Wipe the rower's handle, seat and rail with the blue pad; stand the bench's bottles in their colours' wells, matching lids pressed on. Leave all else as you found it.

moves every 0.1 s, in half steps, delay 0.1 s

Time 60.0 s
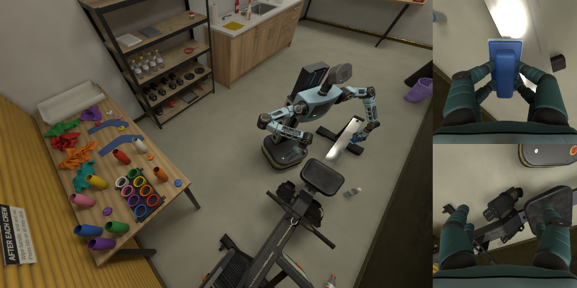C556 R642773404500600500594500535112t519434631i519566631m481566631r481434631e577718445 L844843486500600500468500595023t519520630i519481630m481481631r481520631e815735533

L516542620500454500500
L516540620501454499500
L516542617501454499500
L515550605501458499500
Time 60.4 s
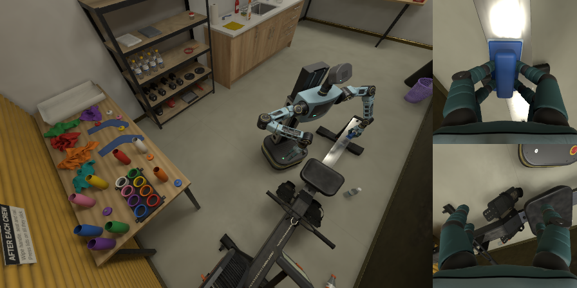C556 R642773404500600500594500535112t519434631i519566631m481566631r481434631e577718445 L847850505499600500444499583023t519520630i519481630m481481631r481520631e815732535

L512558585501466499500
L506558557501478499500
L502552533
L500534514
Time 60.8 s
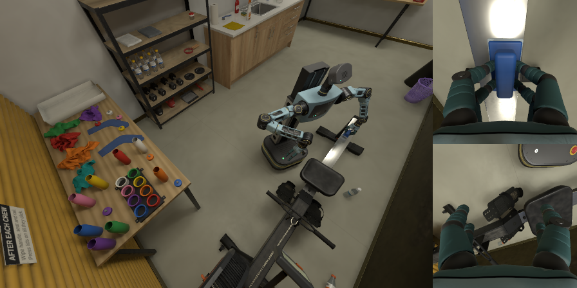C556 R642773404500600500594500535112t519434631i519566631m481566631r481434631e577718445 L849858517499600501431499573023t519520630i519481630m481481631r481520631e813738537

hold
L499506501
L499504501500500500500
hold
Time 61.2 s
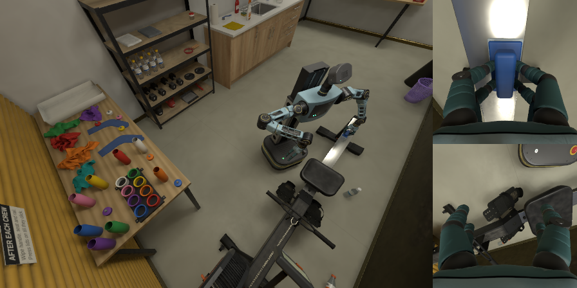C556 R641773404500600500594500535112t519434631i519566631m481566631r481434631e577718445 L849862519500600501430499571023t519520630i519481630m481481631r481520631e812742537

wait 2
L484502487
L467502471
L443502444
L423504424
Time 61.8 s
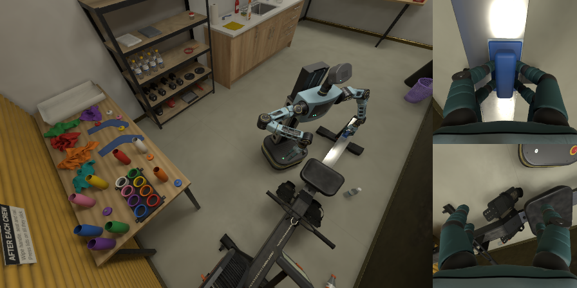C556 R641773404500600500594500535112t519434631i519566631m481566631r481434631e577718445 L847862518500600501430499571023t519520630i519481630m481481631r481520631e812742537

L407504409
L396504398
L390504392
L387504389
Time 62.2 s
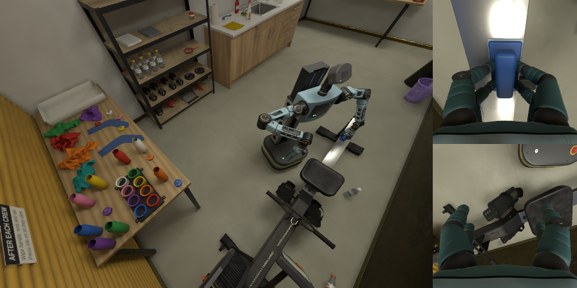C556 R641773404500600500594500535112t519434631i519566631m481566631r481434631e577718445 L833862503500600501430499571023t519520630i519481630m481481631r481520631e813740536

L387504389i500540475
L387504389e487552473
L389504388
L386504388
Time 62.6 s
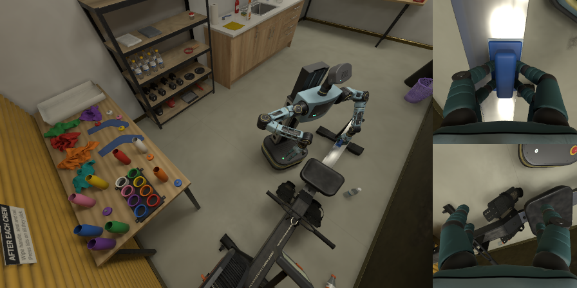C556 R641773404500600500594500535112t519434631i519566631m481566631r481434631e577718445 L818862488500600501430499571023t519520630i519481630m481481631r481520631e812746533

L386504388
L387504389
L387504389
L387504389
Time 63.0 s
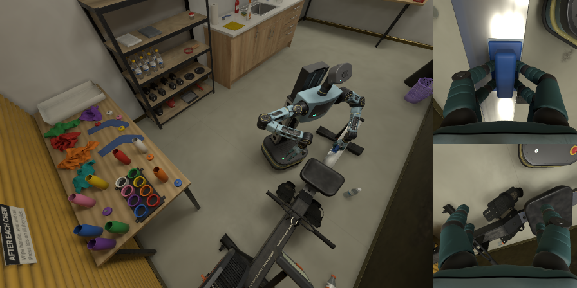C556 R641773404500600500594500535112t519434631i519566631m481566631r481434631e577718445 L798862469500600501430499571023t519520630i519481630m481481631r481520631e808756527

L387504389
L386504388
L386504388
L387506389
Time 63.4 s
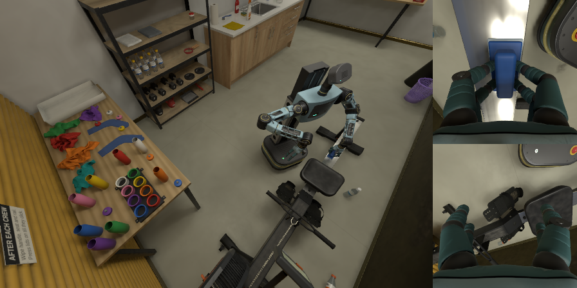C556 R641773404500600500594500535112t519434631i519566631m481566631r481434631e577718445 L781862452500600501430499571023t519520630i519481630m481481631r481520631e801768517

L386506391e427548400
L387506392e423538396
L393506398
L403506407
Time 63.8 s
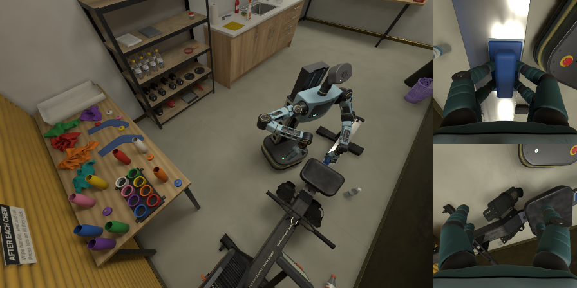C556 R641773404500600500594500535112t519434631i519566631m481566631r481434631e577718445 L766862437500600501429499571023t519520630i519481630m481481631r481520631e790776502

L420506424
L442506445
L472506475
L499506501
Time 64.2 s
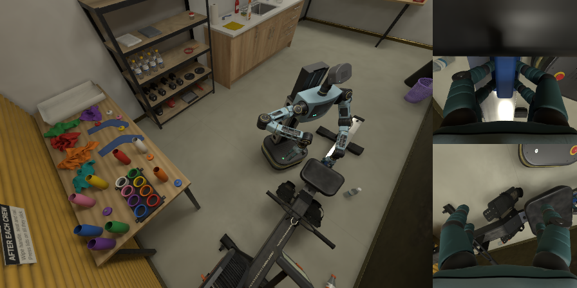C556 R641773404500600500594500535112t519434631i519566631m481566631r481434631e577718445 L752861423500600501430499571023t519520630i519481630m481481631r481520631e779778490

L523506525
L540506542
L544506546
L540506539
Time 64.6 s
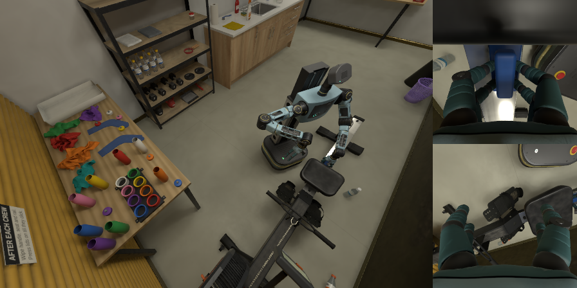C556 R641773404500600500594500535112t519434631i519566631m481566631r481434631e577718445 L755861426500600500430500571023t519520630i519481631m481481631r481520631e780779491

L523506517
L506506491
L490506465
L478506445
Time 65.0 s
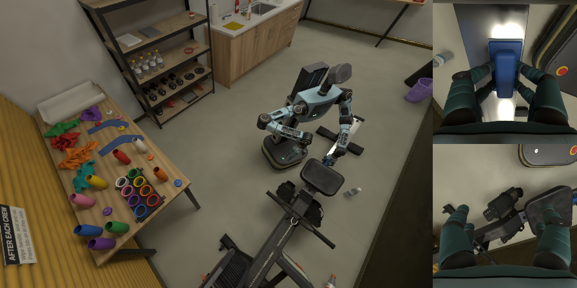C556 R641773404500600500594500535112t519434631i519566631m481566631r481434631e577718445 L758861428500600501430499571023t519520630i519481630m481481631r481520631e783778495

L476506442
L480506452
L498506473
L517506494
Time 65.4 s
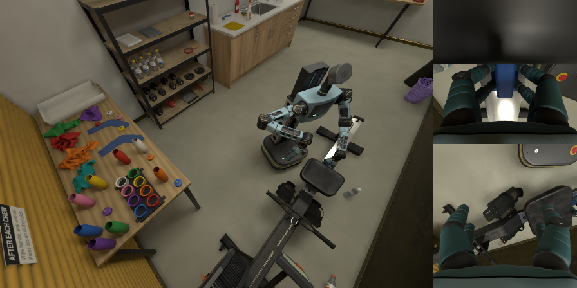C556 R641773404500600500594500535112t519434631i519566631m481566631r481434631e577718445 L755861420500600501430499571023t519520630i519481630m481481631r481520631e778778487

L541506512
L561506524
L564506529e538490527
L554506525
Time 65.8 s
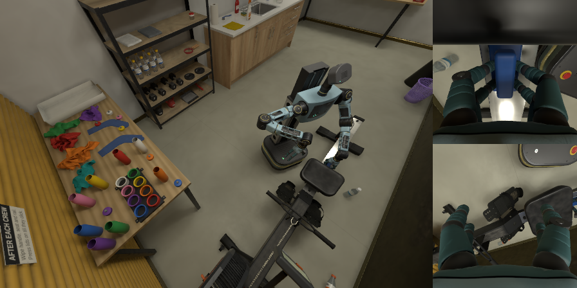C556 R641773404500600500594500535112t519434631i519566631m481566631r481434631e577718445 L759861420500600501430499571023t519520630i519481630m481481631r481520631e779777488

L530506510
L504506493
L480506475
L463506461
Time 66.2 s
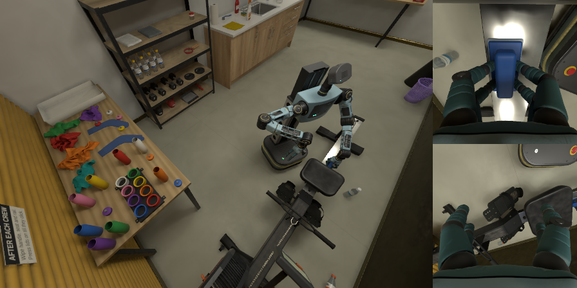C556 R641773404500600500594500535112t519434631i519566631m481566631r481434631e577718445 L764861422500600501430499571023t519520630i519481630m481481631r481520631e783776490

L459506459
L462504465
L474504478
hold
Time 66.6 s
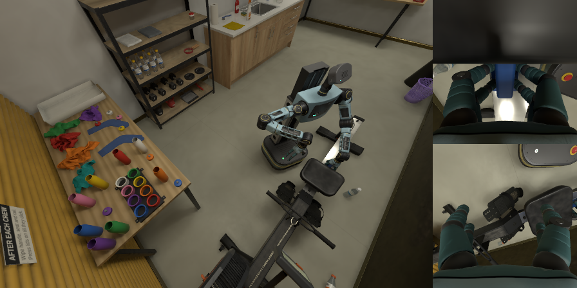C556 R641773404500600500594500535112t519434631i519566631m481566631r481434631e577718445 L759861416500600501430499571023t519520630i519481630m481481631r481520631e777776484

hold
hold
hold
L514506514
L531506531
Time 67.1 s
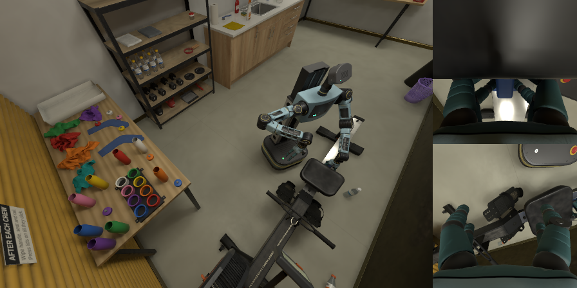C556 R641773404500600500594500535112t519434631i519566631m481566631r481434631e577718445 L757861415500600501430499571023t519520630i519481630m481481631r481520631e776776482

L557506556
L577506579
L594506595
L604506605e580482596
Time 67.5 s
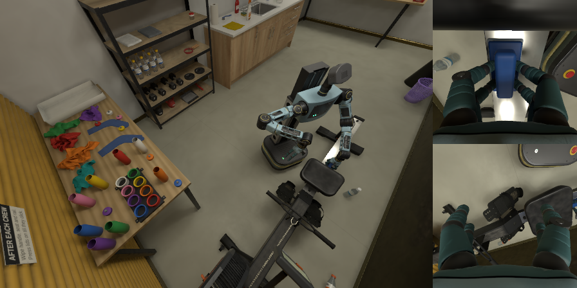C556 R641773404500600500594500535112t519434631i519566631m481566631r481434631e577718445 L764861421500600500430500571023t519520630i519481631m481481631r481520631e782777489

L610506611e579472597
L611506612e574462596
L613506614
L613506614
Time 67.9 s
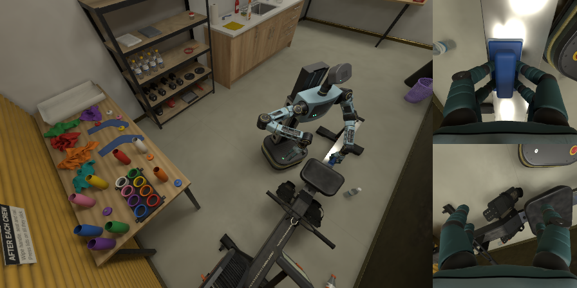C556 R641773404500600500594500535112t519434631i519566631m481566631r481434631e577718445 L777861435500600500430500571023t519520630i519481631m481481631r481520631e794773504

L614506615
L614506615
L614506615
L613506614
